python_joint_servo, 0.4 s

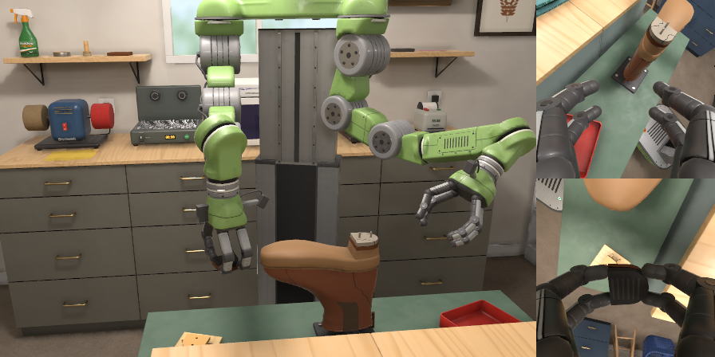R joints -17 38 18 54 125 142 103, 618 -27 210, -1 1 -100, 79 62 0, 33, tips 18 -24 131, 18 25 131, -18 26 131, -18 -24 130. L joints 54 -18 77 47 112 -152 84, 432 385 247, 41 -59 -69, -62 -74 26, 63, tips 18 40 146, 18 -39 146, -18 -39 146, -18 39 146. Torso joints 762. Base. Camera 1439 236 649, -93 -20 -29, -21 98 -1
right.servo_j([-0.300, 0.665, 0.313, 0.944, 2.181, 2.485, 1.805])
right.gripper.move(0.033)
right.move_thumb(0.018, -0.024, 0.131)
right.move_index(0.018, 0.025, 0.131)
right.move_middle(-0.018, 0.026, 0.131)
right.move_ring(-0.018, -0.024, 0.130)
left.servo_j([0.937, -0.314, 1.352, 0.812, 1.950, -2.647, 1.459])
left.gripper.move(0.063)
left.move_thumb(0.018, 0.040, 0.146)
left.move_index(0.018, -0.039, 0.146)
left.move_middle(-0.018, -0.039, 0.146)
left.move_ring(-0.018, 0.039, 0.146)
torso.move(0.762)
base.move(0.000, 0.000, 0.000)

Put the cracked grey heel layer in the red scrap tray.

right.servo_j([-0.197, 0.638, 0.157, 1.010, 2.342, 2.258, 2.171])
right.gripper.move(0.018)
right.move_thumb(0.018, -0.005, 0.120)
right.move_index(0.018, -0.003, 0.112)
right.move_middle(-0.018, -0.003, 0.113)
right.move_ring(-0.018, 0.002, 0.116)
left.servo_j([0.787, -0.300, 1.333, 0.823, 2.023, -2.614, 1.312])
left.gripper.move(0.064)
left.move_index(0.018, -0.040, 0.146)
left.move_middle(-0.018, -0.040, 0.146)
left.move_ring(-0.018, 0.040, 0.146)
